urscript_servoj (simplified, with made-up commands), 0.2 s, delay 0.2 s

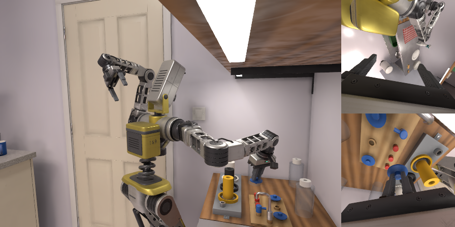R joints 98 122 -95 112 -74 89 102, 217 -488 155, 13 31 -94, -93 37 -1, 16. L joints 166 -8 -3 94 131 -98 -9, -171 33 558, 2 -64 -77, -1 -77 64, 110. Torso joints 402. Base. Camera -757 -964 586, 67 73 -12, 73 -68 -2
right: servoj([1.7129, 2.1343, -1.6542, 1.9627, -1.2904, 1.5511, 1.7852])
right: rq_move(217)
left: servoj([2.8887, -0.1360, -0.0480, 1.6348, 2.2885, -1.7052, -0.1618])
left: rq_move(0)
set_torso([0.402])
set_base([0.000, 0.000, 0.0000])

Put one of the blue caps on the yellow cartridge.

right: servoj([1.6902, 2.2037, -1.4977, 2.2399, -1.1694, 1.7300, 1.6436])
right: rq_move(231)
left: servoj([2.8899, -0.1354, -0.0478, 1.6289, 2.2882, -1.7087, -0.1656])
set_torso([0.401])
set_base([0.000, 0.000, -0.0003])
